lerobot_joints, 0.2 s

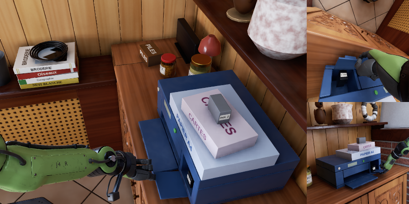R joints -24 38 71 -8 -86, 325 -548 76, 65 -72 -24, 24 49 -84, 0, tips 33 78 94, 29 110 121, 5 40 64, -10 38 59. Torso joints 944. Camera -90 -767 772, 63 38 -67, 52 -85 1
{"j1.pos": -24.1, "j2.pos": 37.7, "j3.pos": 70.9, "j4.pos": -8.2, "j5.pos": -85.9, "grip.pos": 0, "thumb_x.pos": 33.1, "thumb_y.pos": 78.0, "thumb_z.pos": 94.4, "index_x.pos": 29.3, "index_y.pos": 110.1, "index_z.pos": 121.1, "middle_x.pos": 5.3, "middle_y.pos": 40.3, "middle_z.pos": 63.8, "ring_x.pos": -9.9, "ring_y.pos": 37.9, "ring_z.pos": 58.7, "t1.pos": 944.5}

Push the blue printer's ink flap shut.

{"j1.pos": -26.5, "j2.pos": 40.4, "j3.pos": 74.1, "j4.pos": -7.6, "j5.pos": -85.5, "grip.pos": 0, "thumb_x.pos": 33.0, "thumb_y.pos": 78.0, "thumb_z.pos": 94.4, "index_x.pos": 29.2, "index_y.pos": 109.8, "index_z.pos": 121.3, "middle_x.pos": 5.2, "middle_y.pos": 40.3, "middle_z.pos": 64.2, "ring_x.pos": -9.5, "ring_y.pos": 37.3, "ring_z.pos": 58.9, "t1.pos": 944.5}
